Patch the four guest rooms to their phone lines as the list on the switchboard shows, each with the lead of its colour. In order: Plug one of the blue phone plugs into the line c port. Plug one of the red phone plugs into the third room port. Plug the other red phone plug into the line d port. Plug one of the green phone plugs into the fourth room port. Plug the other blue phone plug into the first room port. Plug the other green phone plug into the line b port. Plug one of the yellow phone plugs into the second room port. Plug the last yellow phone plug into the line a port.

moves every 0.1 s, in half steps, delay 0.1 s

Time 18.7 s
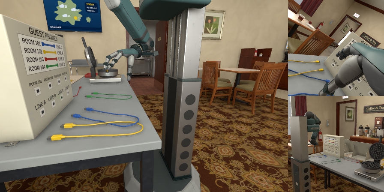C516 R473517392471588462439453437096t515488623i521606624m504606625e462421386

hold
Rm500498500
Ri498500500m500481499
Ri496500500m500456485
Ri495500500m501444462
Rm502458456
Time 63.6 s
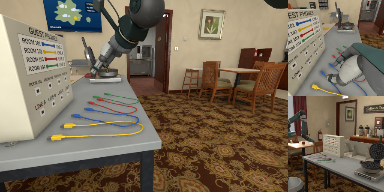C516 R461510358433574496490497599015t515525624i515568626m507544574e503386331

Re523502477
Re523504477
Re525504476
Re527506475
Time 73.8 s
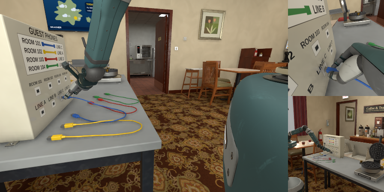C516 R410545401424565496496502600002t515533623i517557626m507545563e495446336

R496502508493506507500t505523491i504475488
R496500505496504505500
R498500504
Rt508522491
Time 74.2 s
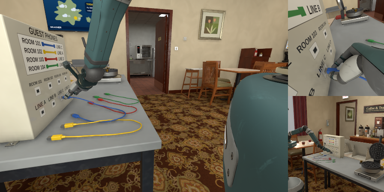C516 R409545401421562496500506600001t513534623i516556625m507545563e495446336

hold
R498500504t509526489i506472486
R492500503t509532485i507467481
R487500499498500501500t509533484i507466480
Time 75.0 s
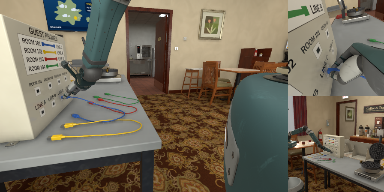C516 R407545401421562495499507600000t512536622i516557625m507545563e494447336

R477502494t508531485i508464479
R478502495501498502500
hold
R482504495
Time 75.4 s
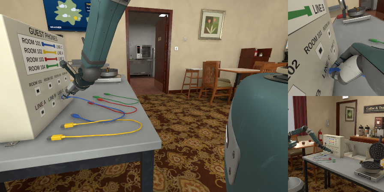C516 R406544401421562495499507600000t509537622i516557626m507545563e494448336

R485504495t510528487i507465480
R493504497500500500500t510526489i507468483
R502504499t507519493i505476489
R502504499t502507498i501491497
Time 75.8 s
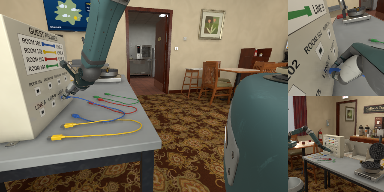C516 R406544401421562495499507600000t509537622i516557626m507545563e494448335

R500504500500500500500t499499500i500501500
Rt500497500i500503500
R500504500t500495500i500504500
Rt503492501i499507499m500499505
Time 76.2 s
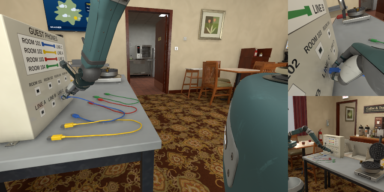C516 R406545401421562495499507600003t509534622i516561626m507545563e494447336

Rt504494502m500499504
Rt505497502i500503500m500499508
Rm499500504
R499500498m499501504
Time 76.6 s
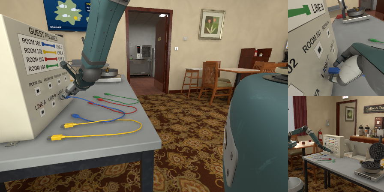C516 R406545401421562495499507600012t513528624i515566625m507543569e494448336

Rt502500501m500500502
Rm500500502
Rt502499501m500500502
R503496501t503493500i500505500m500500502
R516474502500502500500t503491500i499506500m500500502
R534450504500504500500t503491500
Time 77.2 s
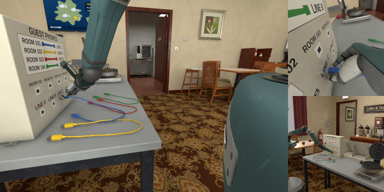C516 R407545401421562495499507600012t514528625i516567626m506544573e494447336

R552440507500506500500t500497500
R564446510502508499500t499501500
R576474514503508498500
R587504520503510498500
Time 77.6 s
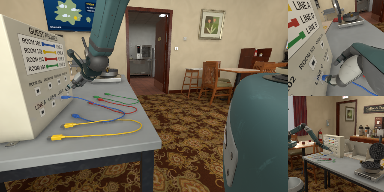C516 R417533402421562499503506600022t516520625i515572626m506544574e501435334

R588522521503510498500
R589526523505510497500
R585524521505510497500
R580522519503510498500
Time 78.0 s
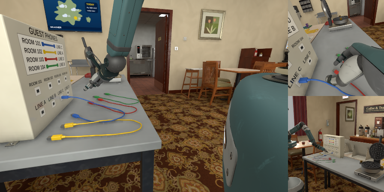C516 R436536407423563507511503599021t515522625i515572626m506544574e507432337

R563518516503508498500
R544514512502506499500
R523506506
R508502502
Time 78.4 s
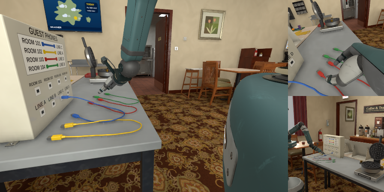C516 R450540411424564513517500599021t515522625i515572626m506544574e512432340

hold
hold
R474504512500498500500
R447508525500494500500
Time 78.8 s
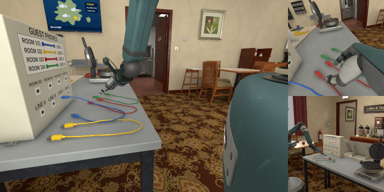C516 R450540411424564513518500598021t515522625i515572626m506544574e512432341

R433512529500494500500
R433516529500494500500
R444530525500494500500
R457546519
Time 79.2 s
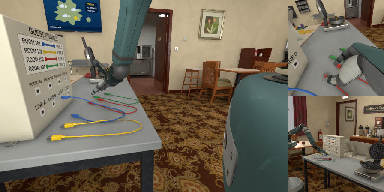C516 R436544417424564510513500599021t515522625i515572626m506544574e507440342

R474554512500498500500
R489556505
R494546502
R496532501
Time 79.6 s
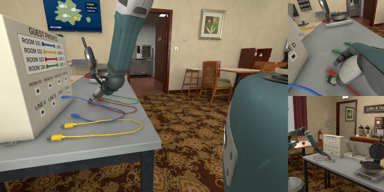C516 R431555419424564508511500599021t515522625i515572626m506544574e502451346

R498516501
hold
Ri500501500
Rt499499500
Rt500506500i500494500
hold
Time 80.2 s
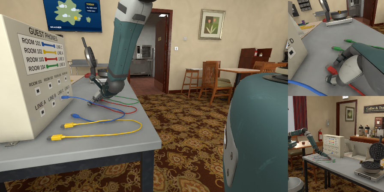C516 R430558419424564509511500599021t516522625i515572626m506544574e501455347

Ri500494500
Rt499505500i500493500
Rt499505500i500493500
Rt499505500i500493500
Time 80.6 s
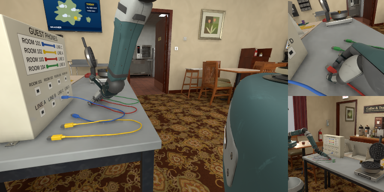C516 R430558419424564509511500599012t516528625i516566626m506544574e501455347

Rt499505500i500492500
Rt499506499i501492499
Rt500506498i501492497
Rt501516494i503484493m500500497
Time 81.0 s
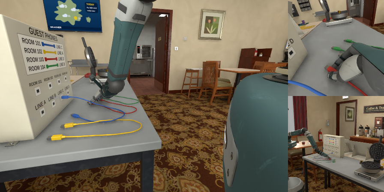C516 R431558419424564509511500599005t516532625i515559627m506544574e501455347

Rt502524490i504477489
Ri504479491m500500497
Rt500514496i501486495m500500497
Rt500510497i500489496m500500497
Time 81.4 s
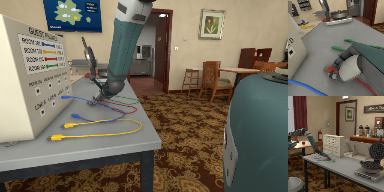C516 R430558419424564508511500599001t516534624i517557625m506544571e501455347

Rt501511497i502488496m500500497
Rt501510497i502489496m500500497
Rt501512496i502488495m500500497
Rt501511497i502489496m500500497
R500494500m500500497
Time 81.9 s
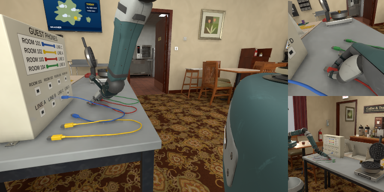C516 R430558419424564509511500599002t516534624i516557625m506544567e501455347

R502466499m500500497
R503438501m500501498
R504422499
R502420496
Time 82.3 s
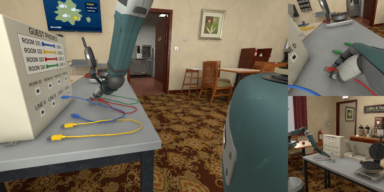C516 R431551419424564509512500599002t516534624i516558625m507544563e503449345

R491420482500496500500
R478424467502492499500
R464434449502490499500
R455446439500488500500
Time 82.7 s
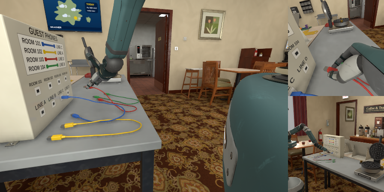C516 R430536417424564508510500599002t516534624i516558625m507545563e506436339

R446462440499486498500
R444476451499488498500
R446492469500490500500
R457504482500492500500
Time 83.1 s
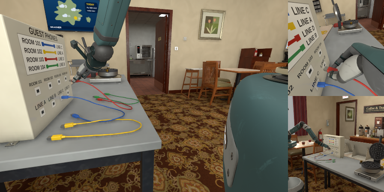C516 R419525403424565500500500600002t516534624i516558625m507545563e504430332

R476504492
hold
hold
hold
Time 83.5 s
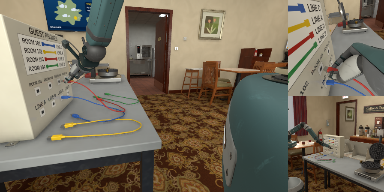C516 R413526401424565498497499600002t516534624i516558625m507545563e502432331

hold
R496500501501498497500
R493500500501496494500
R493500500503496493500
R493500500501496494500
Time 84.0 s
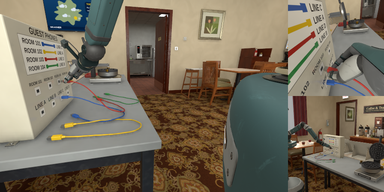C516 R412526401425566497495499600002t516534624i516558625m507545563e501432331

R493500500
R490500499501498497500
R492500498
R493500497500500500500
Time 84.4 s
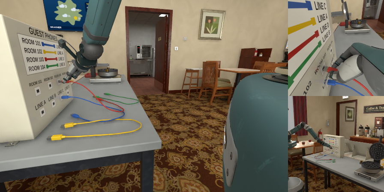C516 R410526401427569496493499600002t516534624i516558625m507545563e501433331

R494500499
hold
R496500501498502501500
R496500501498502504500t503513495i502487495
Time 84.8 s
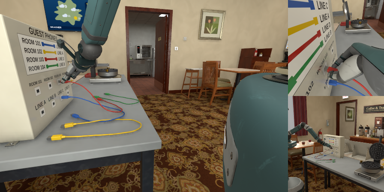C516 R410526401427569496493499600002t515534624i516558625m507545563e500433331

R496500501494504506500t503516495i502484494
R497502502491508508500t504518493i503482492
R495502503490508511500t504521492i504480491
R496502505492508510500t504523491i504478490
